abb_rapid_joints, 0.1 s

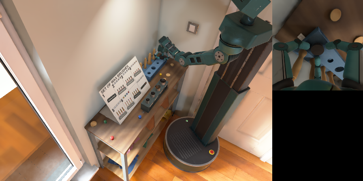R joints 85 41 54 -30 -68 -130, 75 -567 62, 0 0 -100, 66 75 0, 48, tips 0 -32 136, 28 16 136, -28 16 136. Torso joints 731. Base. Camera 915 521 1233, -30 -56 -77, -89 46 1
MoveAbsJ [85.3,41.3,54.2,-29.9,-68.2,-129.9], vmax, fine, tool0;
g_MoveTo 47.8;
Set_thumb [0.0,-32.3,136.0];
Set_index [27.9,16.1,136.1];
Set_middle [-27.8,16.1,136.4];
Set_torso [731.3];
Set_base [0.0,0.0,0.0];

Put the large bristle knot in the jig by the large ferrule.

MoveAbsJ [85.3,41.3,53.2,-30.2,-67.1,-129.2], vmax, fine, tool0;
g_MoveTo 47.6;
Set_thumb [0.0,-32.2,136.0];
Set_index [28.2,16.1,136.2];
Set_middle [-28.1,16.5,135.7];
